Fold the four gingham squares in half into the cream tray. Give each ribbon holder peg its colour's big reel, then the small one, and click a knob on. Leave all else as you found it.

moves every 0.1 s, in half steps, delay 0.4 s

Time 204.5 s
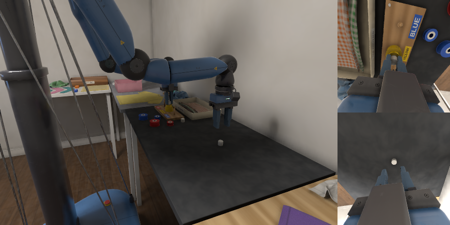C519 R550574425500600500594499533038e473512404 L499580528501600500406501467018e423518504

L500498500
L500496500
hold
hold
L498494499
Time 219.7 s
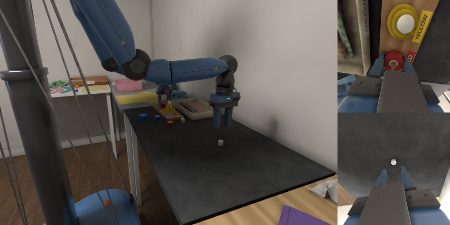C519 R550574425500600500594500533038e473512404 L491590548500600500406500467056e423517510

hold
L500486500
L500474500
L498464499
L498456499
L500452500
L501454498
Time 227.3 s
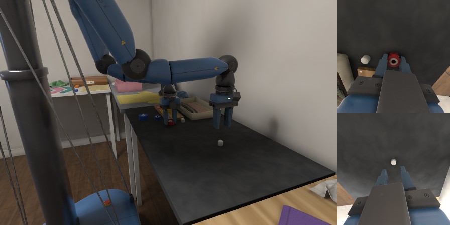C519 R550574425500600500594500533038e473512404 L500592480500600500406500467035e422518492

L497444526
L496448536
L494460542
L493478546
L492492551
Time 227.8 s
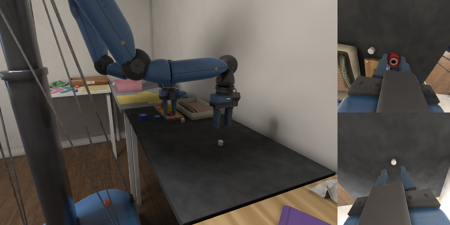C519 R550574425500600500594500533038e473512404 L499580483500600500406500467035e420519492

L491500558
L492500566
L493500572
L492500576
L489500579
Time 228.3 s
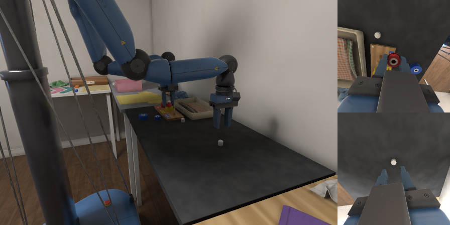C519 R550574425500600500594500533038e473512404 L497572496500600500406500467035e418519495

L490498582
L491498580
L491500578
L489500574
L490500569
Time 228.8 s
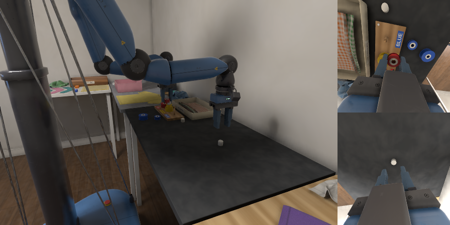C519 R550574425500600500594500533038e473512404 L495572517500600499406500467035e417519499

L493500562
L492500553
L493504543
L495510535
L498512524
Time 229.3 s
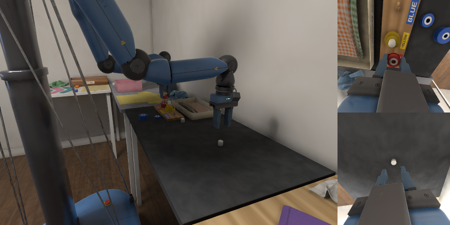C519 R550574425500600500594500533038e473512404 L492573538500600499406500467035e419518505

L497510516
L498504509
hold
hold
hold
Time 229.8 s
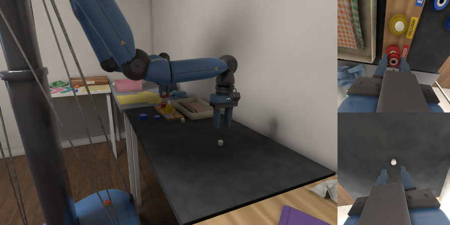C519 R550574425500600500594500533038e473512404 L491575548500600500406500467035e421517509

L501502498
hold
L500504500
L500506503
L499508502
L500508500
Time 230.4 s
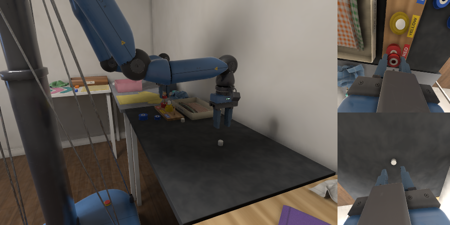C519 R550574425500600500594500533038e473512404 L491576548500600500406500467035e421517509

L498510499
L500510500
L500512500
L500510500
L500510500
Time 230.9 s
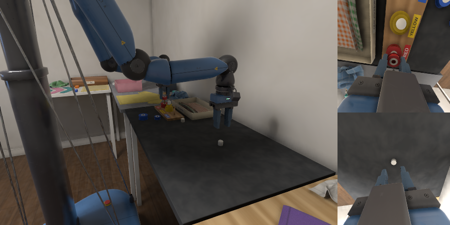C519 R550574425500600500594500533038e473512404 L491578548500600500406500467035e422517509

L500510500
L500510500
L498508499
hold
L500500500
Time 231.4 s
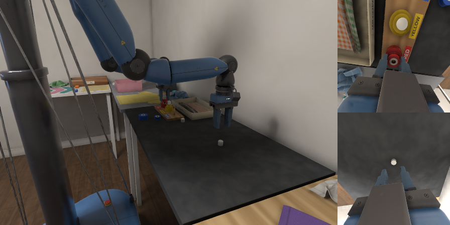C519 R550574425500600500594500533038e473512404 L491581548500600500406500467035e422517509

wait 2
L500500500
L500504500
L500508500
L500508500
L498506499
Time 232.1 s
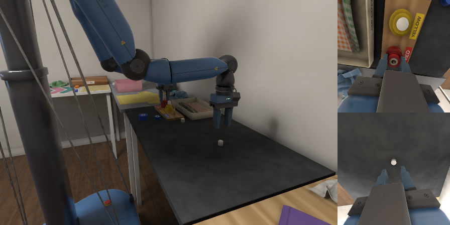C519 R550574425500600500594500533038e473512404 L491582548500600500406500467035e422517509

L498504499
hold
L500500500
hold
hold
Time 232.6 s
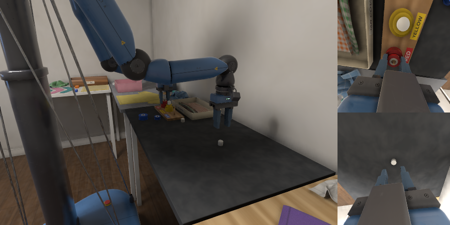C519 R550574425500600500594500533038e473512404 L491584548500600500406500467035e422517509

L500500500500500500516
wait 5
L500500500
hold
hold
L500488500
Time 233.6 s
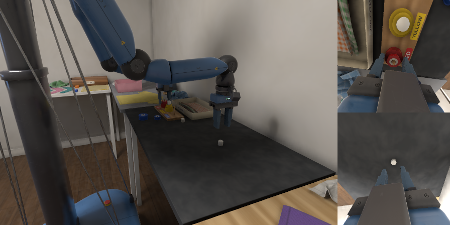C519 R550574425500600500594500533038e473512404 L491584548500600500406500467051e422517509

L500474500
L497464500
L498458499
L504458493
L510460482
L516470464
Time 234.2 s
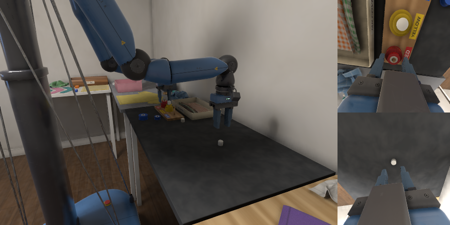C519 R550574425500600500594500533038e473512404 L491581548500600500406500467051e422517509

L523484449500500500496
L528494438
L531498427500500500494
L535500420
L537500417500500500497
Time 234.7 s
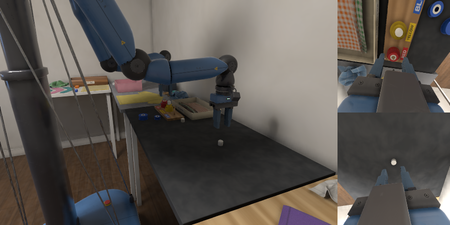C519 R550574425500600500594500533038e473512404 L494571543500600500406500467051e422517508

L539500415
L538502412
L539504415
L536502421498500499495
L530502432
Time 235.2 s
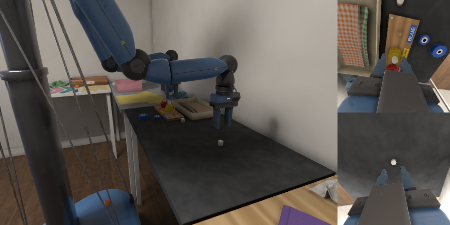C519 R550574425500600500594500533038e473512404 L503570521500600501406500467042e425517503

L524502442
L518506456
L515510466
L510522475
L508534481
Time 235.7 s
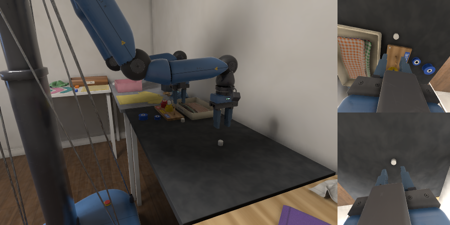C519 R550574425500600500594500533038e473512404 L513571499500600501406500467037e432514497

L507542485
L506544489
L502538494
L500528497
L498514499
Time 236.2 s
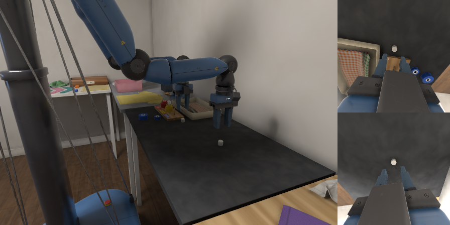C519 R550574425500600500594500533038e473512404 L517578491500600500406500467037e436513494

hold
hold
hold
L500502500
L500506500
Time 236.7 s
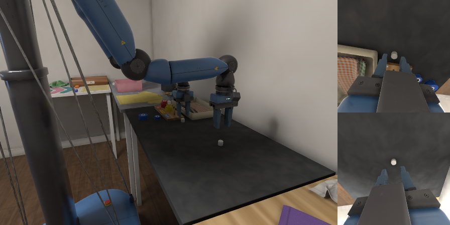C519 R550574425500600500594500533038e473512404 L517586490500600500406500467037e438512494

L499512502
L499516502
L499516502
L497516500
L498516499
L498516499
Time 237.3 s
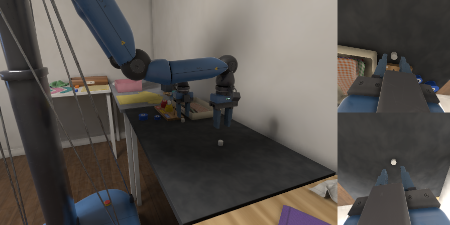C519 R550574425500600500594500533038e473512404 L517587490500600500406500467037e439512494

L499512502
L499508502
L500504500
hold
hold
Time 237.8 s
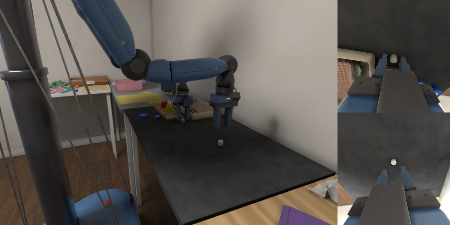C519 R550574425500600500594500533038e473512404 L517592490500600500406500467037e440511494

L500500500500500500463
hold
hold
hold
hold
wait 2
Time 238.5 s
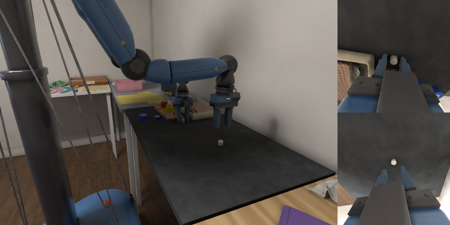C519 R550574425500600500594500533038e473512404 L517593490500600500406500467037e440511494

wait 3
L497492500
L497484500
L500476500
L499470502
L497462503
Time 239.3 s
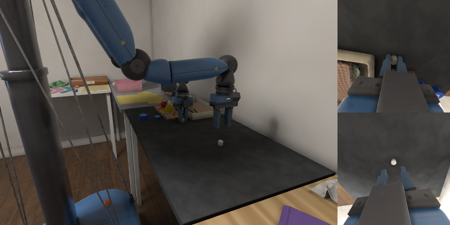C519 R550574425500600500594500533038e473512404 L517593490500600500406500467019e440511494

L498456506
L494448513
L489442522
L486448533
L483462540
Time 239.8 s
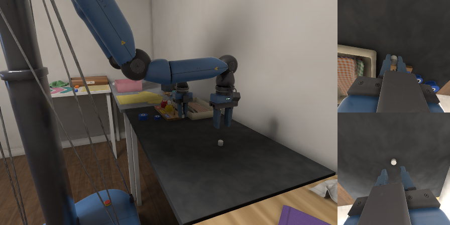C519 R550574425500600500594500533038e473512404 L516586491500600500406500467019e437512494

L479482545
L477494551
L473500558
L471500567
L469500573
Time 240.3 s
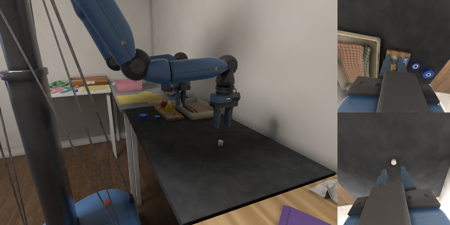C519 R550574425500600500594500533038e473512404 L513573498501600500406500467019e433514496

L465500577
L465500577
L466500576
L468500574
L469500570
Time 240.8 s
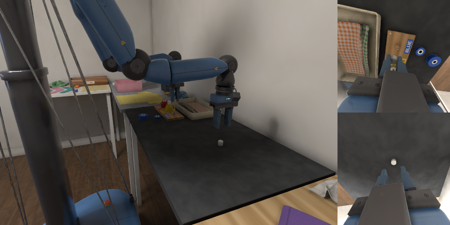C519 R550574425500600500594500533038e473512404 L506572515500600500406500467019e427516501

L473500561
L477500553
L480506543
L485512531
L489512522
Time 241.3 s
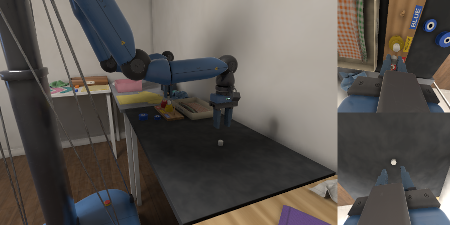C519 R550574425500600500594500533038e473512404 L496572536500600500406500467019e422517506

L494510516
L496506507
hold
L500498500
hold
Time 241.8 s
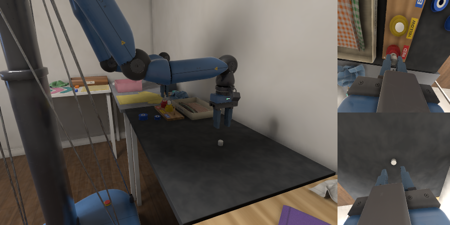C519 R550574425500600500594500533038e473512404 L491574547500600500406500467019e421517509

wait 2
L500502500
hold
L500504500
L501504498
L501506498
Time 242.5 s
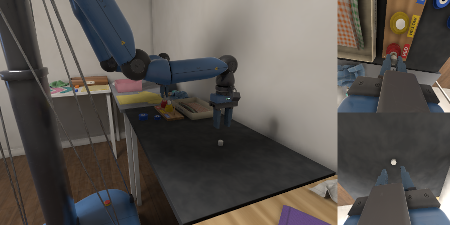C519 R550574425500600500594500533038e473512404 L491575548500600500406500467019e421517509

L500506500
L497506500
L498506499
L500506500
L500506500
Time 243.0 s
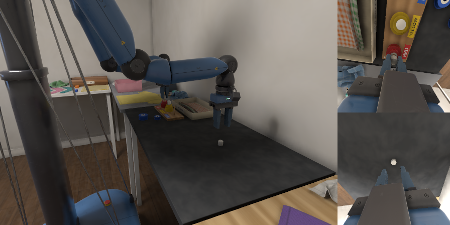C519 R550574425500600500594500533038e473512404 L491576548500600500406500467019e421517509

L500504500
L500502500
hold
hold
L498502499
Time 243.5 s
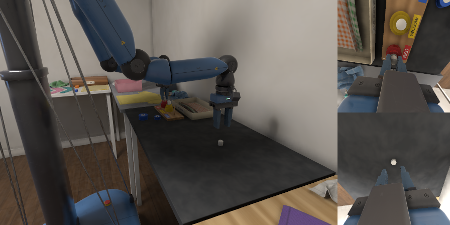C519 R550574425500600500594500533038e473512404 L491578548500600500406500467019e421517509

hold
L500504500
L500504500
L500506500
L500510500
L500512500
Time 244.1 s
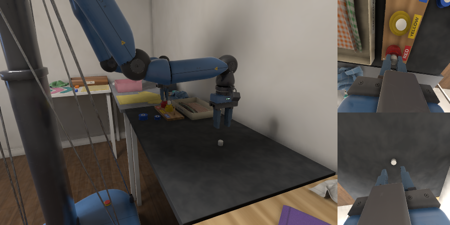C519 R550574425500600500594500533038e473512404 L491579548500600500406500467019e421517509

L500514500
L499518502
L497520500
L497524500
L498526499
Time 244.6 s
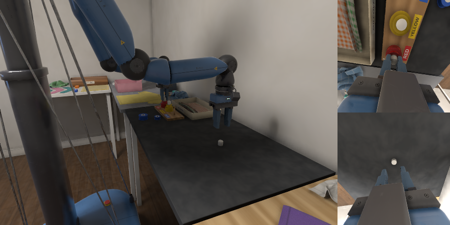C519 R550574425500600500594499533038e473512404 L491579548501600500406501467019e422517509

hold
L500526500
hold
hold
hold
L499518502
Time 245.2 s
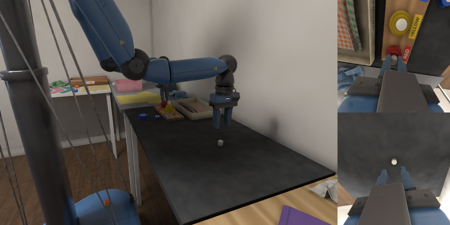C519 R550574425500600501594499533038e473512404 L491580548501600501406501467019e422517509

L499516502
L500512500
L500508500
L500506500
L500502500
L500500500
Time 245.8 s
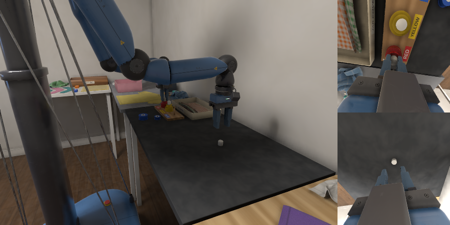C519 R550574425500600500594499533038e473512404 L491580548500600500406501467019e422517509

L500498500
L500496500
hold
hold
L500494500
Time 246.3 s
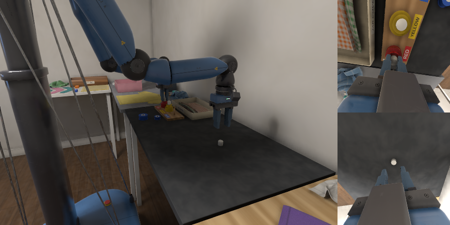C519 R550574425500600500594500533038e473512404 L491580548500600500406500467019e421517509

hold
hold
L500494500500500500521
hold
hold
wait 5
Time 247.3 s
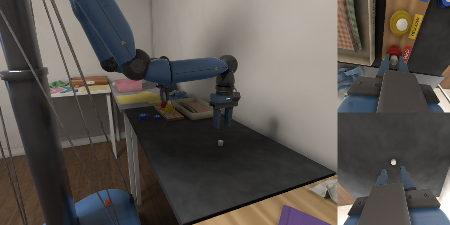C519 R550574425500600500594500533038e473512404 L492579548500600500406501467033e421517509

hold
hold
L498490499
L498478499
L497468497
L492466491
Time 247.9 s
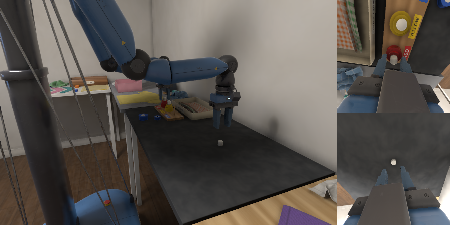C519 R550574425500600500594500533038e473512404 L491579548500600500406500467040e422517509

L483472473
L473480457499500502508
L465488445
L458498437500500500515
L455502429
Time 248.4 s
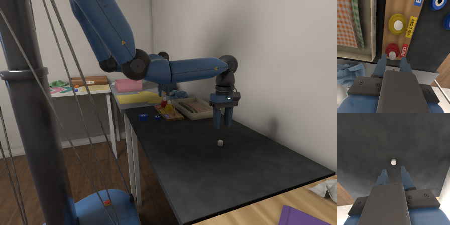C519 R550574425500600500594500533038e473512404 L490572547500600500406500467040e420518508

L453502425500500500521
L451502424
L450502425499500502507
L453504431
L460506439498500499506
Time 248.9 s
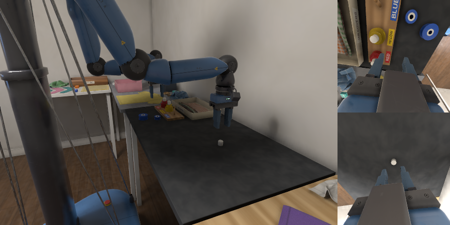C519 R550574425500600500594500533038e473512404 L479571529500600500406500467060e408521500

L468506451
L476508463
L483518470
L485528477
L490538484
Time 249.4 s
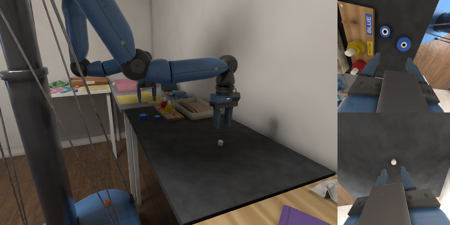C519 R550574425500600500594500533038e473512404 L467572510500600500406500467074e390521493

L492542488
L495536493
L498526496
L501514498
L500504500
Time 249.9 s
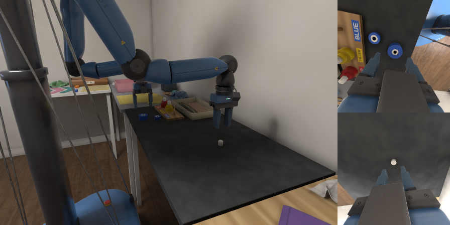C519 R550574425500600500594500533038e473512404 L462579504500600500406500467074e383520493

hold
hold
L500502500
L500506500
L500512500
L499516502
